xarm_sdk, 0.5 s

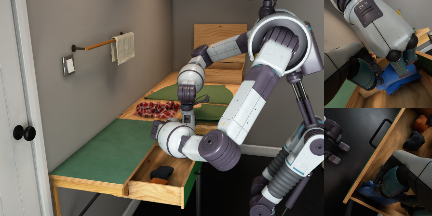R 439 -20 778, 0 -59 -81, -1 81 -59, 1, tips 20 44 153, 29 65 154, 6 65 154. L 527 -18 775, 1 -57 -82, 0 82 -57, 0, tips 22 -44 153, 31 -66 156, 6 -63 155. Base. Camera 105 1658 1491, 27 -91 -31, -96 -28 -2
right.set_servo_cartesian([439.0, -19.7, 777.7, -144.1, -0.2, -179.6])
right.set_gripper_position(4)
right.move_thumb(20.2, 44.0, 153.4)
right.move_index(28.9, 65.1, 154.0)
right.move_middle(5.7, 65.0, 154.1)
left.set_servo_cartesian([526.7, -18.0, 774.9, -145.1, 0.2, -179.6])
left.set_gripper_position(0)
left.move_thumb(22.4, -44.0, 153.5)
left.move_index(31.1, -65.6, 155.6)
left.move_middle(6.1, -63.1, 154.6)
base.move(0.0, 0.0, 0.0)

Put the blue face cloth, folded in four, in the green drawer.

right.set_servo_cartesian([441.3, 13.1, 760.2, -148.0, 0.0, -179.6])
right.set_gripper_position(0)
right.move_thumb(23.3, 66.6, 145.6)
right.move_index(28.7, 52.8, 149.0)
right.move_middle(6.5, 58.2, 150.8)
left.set_servo_cartesian([527.8, 15.6, 756.5, -149.0, 0.2, -179.6])
left.move_thumb(23.6, -67.7, 144.8)
left.move_index(28.8, -50.1, 149.0)
left.move_middle(6.3, -56.4, 151.2)
